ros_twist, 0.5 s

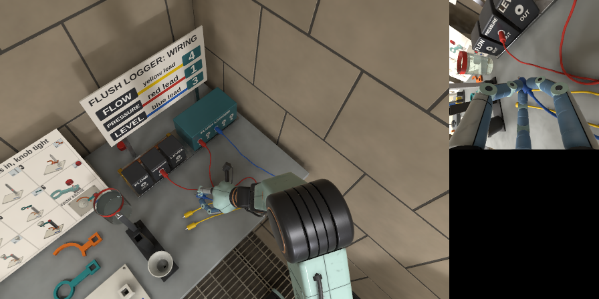R 483 -117 76, 68 30 -67, -61 -29 -74, 10, tips 0 -11 144, 14 5 145, -13 5 146. Base. Camera 200 61 995, 34 -33 -88, -72 -70 -1

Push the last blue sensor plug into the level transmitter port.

twist: {linear: {x: 0.198, y: -0.070, z: -0.011}, angular: {x: 0.31, y: -0.05, z: -0.86}}
gripper: {position: 0.000}
thumb: {thumb_x: 0.000, thumb_y: 0.000, thumb_z: 0.000}
index: {index_x: 0.000, index_y: 0.000, index_z: 0.000}
middle: {middle_x: 0.000, middle_y: 0.000, middle_z: 0.000}
cmd_vel: {linear: {x: 0.000, y: 0.000}, angular: {z: 0.000}}
